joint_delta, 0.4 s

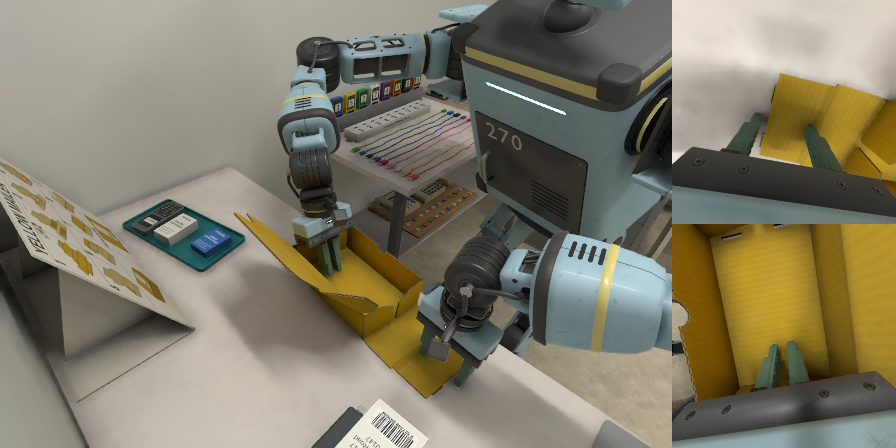R joints 113 29 -107 93 98 -57 -41, 506 -72 817, -5 31 -95, 98 18 1, 12. L joints 112 46 -104 110 81 -72 76, 460 204 814, 1 -4 -100, 18 -98 4, 60. Torso joints 405. Base. Camera 817 442 1380, -42 -68 -60, -86 51 3

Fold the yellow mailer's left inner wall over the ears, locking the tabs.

R491496494494495505499500 L500489509497508505480499 T499 B500500500
